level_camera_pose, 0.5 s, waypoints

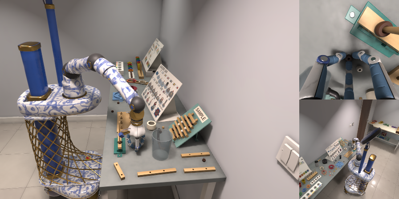R -33 685 802, 0 100 0, -15 0 99, 19, tips 0 -18 147, 15 9 147, -15 8 147. Base. Camera 701, 2 45 89, 100 -5 0
R492671451500600500485500599019t500500500i500500500m500500500 B500500500

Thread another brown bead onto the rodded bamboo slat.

R492672451500600500485500599000t500507498i492495497m509496497
